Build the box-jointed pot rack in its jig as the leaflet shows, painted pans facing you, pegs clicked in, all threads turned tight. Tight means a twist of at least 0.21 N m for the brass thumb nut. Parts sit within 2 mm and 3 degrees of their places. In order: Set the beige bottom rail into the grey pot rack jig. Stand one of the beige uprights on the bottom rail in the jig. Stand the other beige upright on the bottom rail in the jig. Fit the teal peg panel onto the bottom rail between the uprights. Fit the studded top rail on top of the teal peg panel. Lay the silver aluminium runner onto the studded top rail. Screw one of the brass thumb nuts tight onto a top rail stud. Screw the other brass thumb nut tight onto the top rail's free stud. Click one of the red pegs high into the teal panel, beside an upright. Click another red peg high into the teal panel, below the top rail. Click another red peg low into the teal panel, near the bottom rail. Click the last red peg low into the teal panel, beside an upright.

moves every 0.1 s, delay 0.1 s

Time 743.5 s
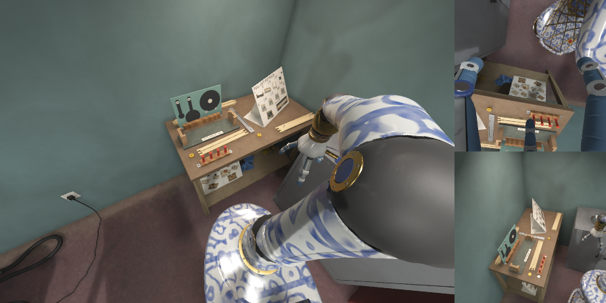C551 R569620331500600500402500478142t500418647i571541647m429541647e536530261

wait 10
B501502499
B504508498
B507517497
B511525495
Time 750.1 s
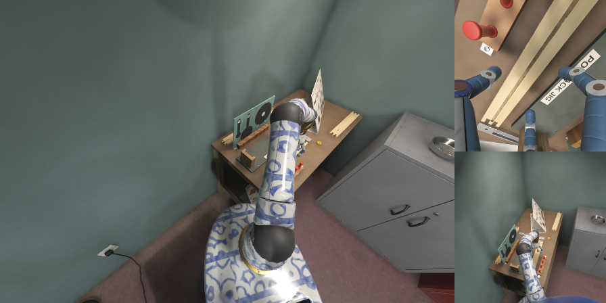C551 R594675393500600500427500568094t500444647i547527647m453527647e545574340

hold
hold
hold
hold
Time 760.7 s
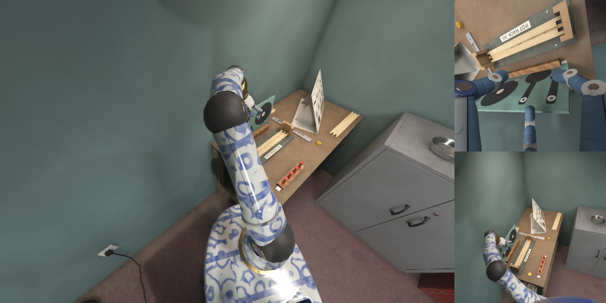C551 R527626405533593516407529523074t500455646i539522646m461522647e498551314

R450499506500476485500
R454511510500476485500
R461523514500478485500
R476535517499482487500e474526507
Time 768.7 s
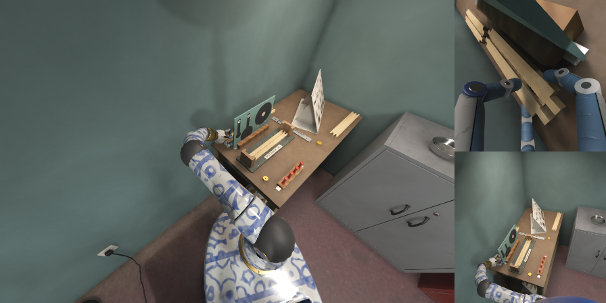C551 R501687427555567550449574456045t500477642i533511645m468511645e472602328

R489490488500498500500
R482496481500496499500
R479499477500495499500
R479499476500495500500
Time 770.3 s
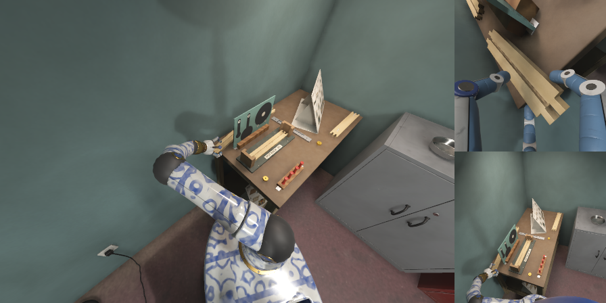C551 R482687407547567558457574449070t500457647i537521646m462520647e459594308

Ri501501500m500501500
Ri500499500
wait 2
R500487499500501500500t500494500i505503500m495503500
R501475498500504502500t500490500i508505500m492505500e504481496
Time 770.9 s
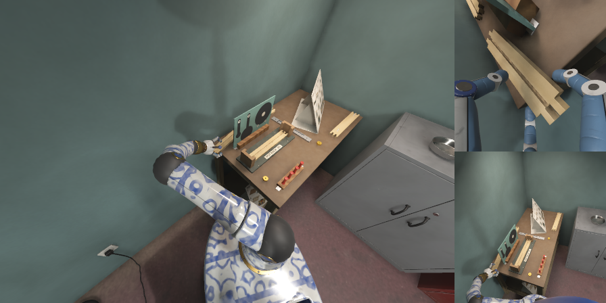C551 R482687407547567558457574449074t500455646i539522647m461523647e459594308

R502474496500511507500e509477501
R503479494499519512500e514477508
R505484493499523515500
R505487493499525515500
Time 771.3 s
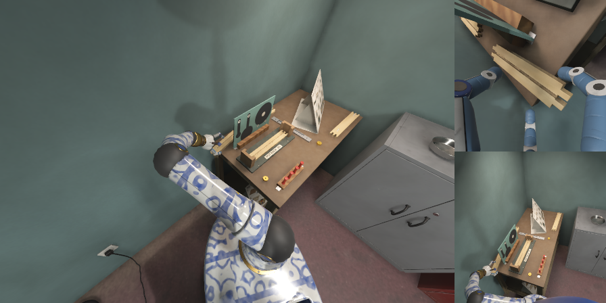C551 R484676405548574547438567460092t500446646i547527647m453527647e462584309

R504490494499525515500
R503494494499525516500
R501498495500525516500
R501501497500526515500
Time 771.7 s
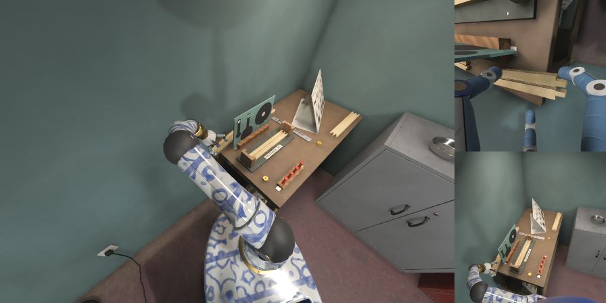C551 R485673402545584531415551485093t500446646i547527647m453527647e470578314

R501504501500526515500
R503506507500525516500
R506506515499524517500
R508506523498524517500
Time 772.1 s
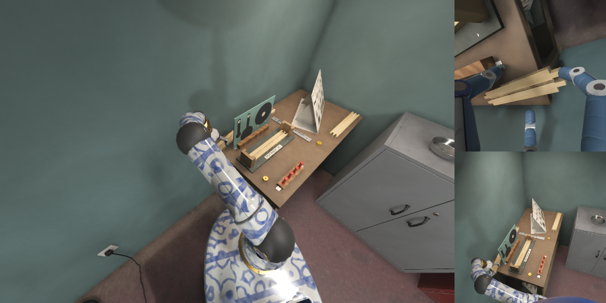C551 R485676403531594514407527525093t500446646i547527647m453527647e477577322

R511506533497523517500
R515506539497522518500
R515505537498519516500
R512504531498514512500
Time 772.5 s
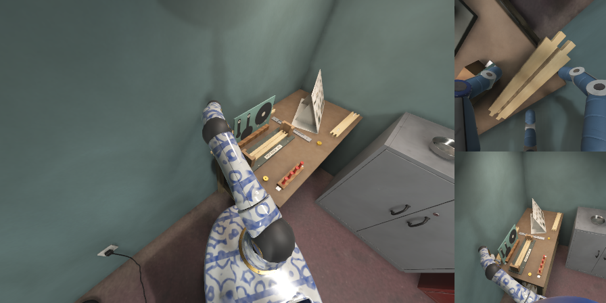C551 R490678417509600503417506556093t500446646i547527647m453527647e492586337

R506503518499508507500
hold
R500500500
hold
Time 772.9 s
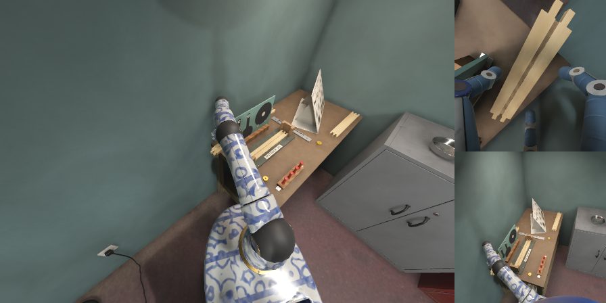C551 R492679423500600500424500564093t500446646i547527647m453527647e502595345

R500502500
R500513500
R500525501500499500500
R500526501
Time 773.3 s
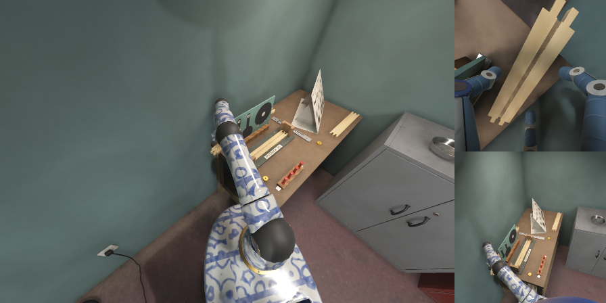C551 R492682423500600501423500564093t500446646i547527647m453527647e501597345

R501520500t500502500i498499500m502499500
R501511499t500504500i495497500m505497500
Rt500502500i498499500m502499500
Rt500505500i494497500m505497500
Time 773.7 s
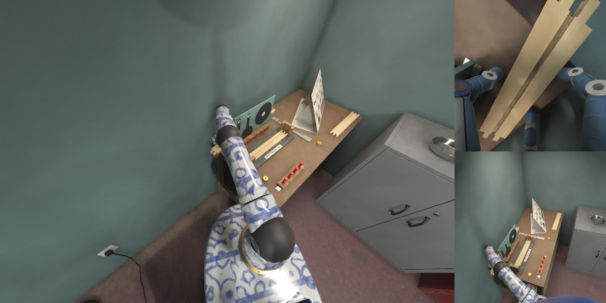C551 R492691423500600501423500564089t500447646i545526646m454526647e502602346

Rt500499500i501500500m499500500
Rt500505500i496497500m504497500
Rt500505500i496497500m504497500
hold
Rt500505500i496498500m505498500
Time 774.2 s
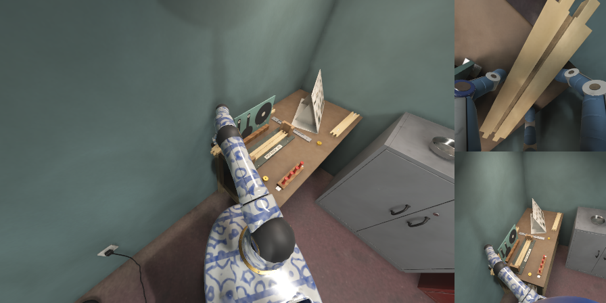C551 R492691423500600501423500564077t500453647i540523647m460523647e502602346

Rt500499500i496498500m505498500
Rt500499500i496497500m500500499
Ri496497500m499500500
Ri496497500
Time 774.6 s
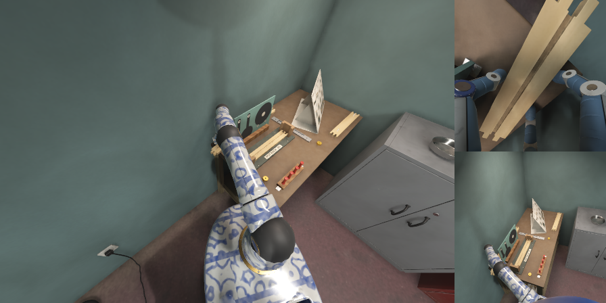C551 R492691423500600501423500564074t500452647i537522647m462522646e502602346

Ri496497500m499500500
Rt500506500i494496499m507496499
Rt500512498i488493497m514491497
Rt500517497i484489494m519489495
R500495500i487489495m513490496
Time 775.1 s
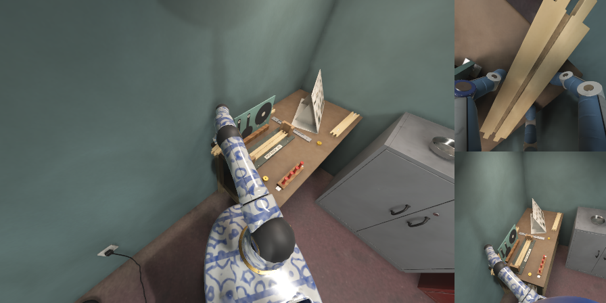C551 R492691423500600501423500564066t500454647i531520646m466521646e502602346

R501487500t500520496i490487496m510488497
R501480500t500519496i493486497m505489498
R500476500i494486497m504488498e496487495
R500480500
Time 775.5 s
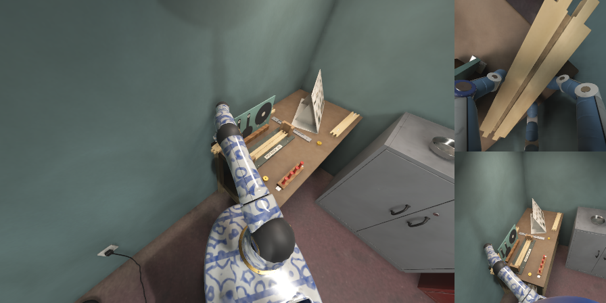C551 R492686423500600501423500564057t500454647i525519645m474519645e502599345

R500490499i495484496m503487497
hold
R499499500i496484496
Ri497484497m502487498
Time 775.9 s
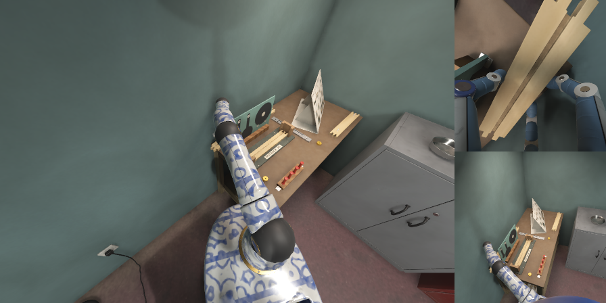C551 R492681423500600501423500564058t500453647i525519645m474519645e501596345

hold
R499492496500498498500i498484497m501487498
R496479488499495495500
R493466481499491491500i498485497m500487498
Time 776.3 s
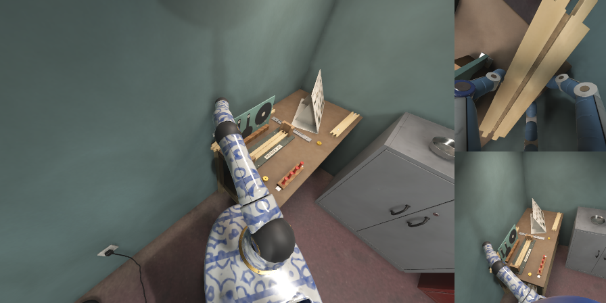C551 R492681423501600501423500563058t500453646i526518645m474518645e500595344

R492459476498489489500
R491455474498488488500
R491454474498488487500
R492454474497488487500
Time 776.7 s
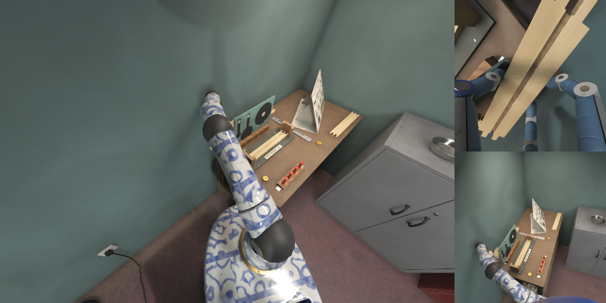C551 R489666414514599500415512552058t500452647i526517645m473517645e491581335

R494454474496487486500
R499454476495486485500
R506453478494486483500e487487478
R514454481492485482500
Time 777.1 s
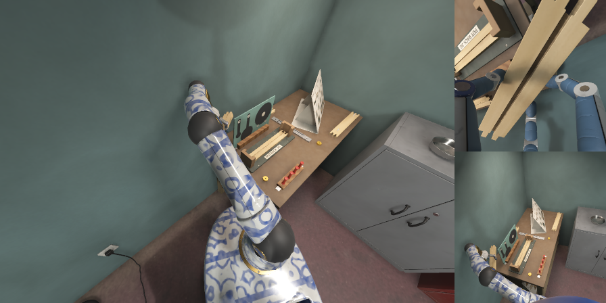C551 R487643402535594501411533531058t500452647i526517645m473517645e485570324

R520456484491485481500
R528460488489485480500
R535465493488486479500
R540470497487487478500
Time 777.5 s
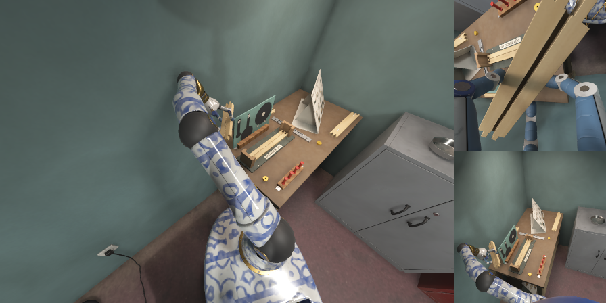C551 R496623395559581501420559505058t500452647i526517645m473517645e482565317

R544474500486488479500
R547477503486488479500
R549481505487488480500e498500498
R549486507487487480500
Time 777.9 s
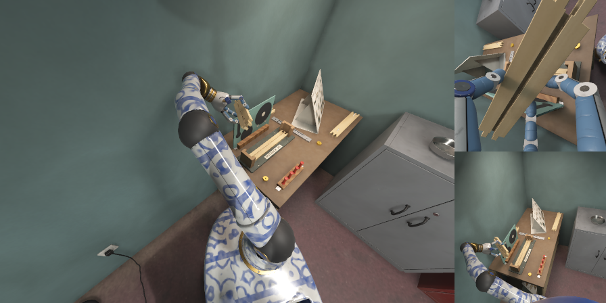C551 R516611395581559501443579477058t500452647i526517645m473517645e483563316

R549490510486487480500
R550495512486486481500
R550500514486485481500
R549504516486485482500
